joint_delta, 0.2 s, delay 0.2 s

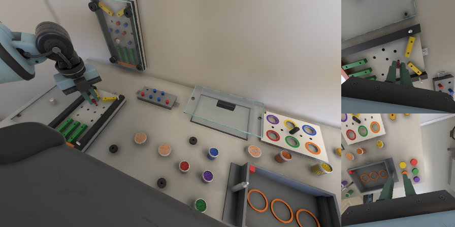R joints 129 79 -72 128 106 -108 51, 373 -366 182, 0 0 -100, 0 -100 0, 26. L joints 115 84 -83 120 -92 89 96, 411 427 52, 0 0 -100, 87 -49 0, 11. Torso joints 317. Base. Camera 210 30 428, 55 24 -80, 40 -91 0

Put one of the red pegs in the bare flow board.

L496498498499496494502497 B500500500
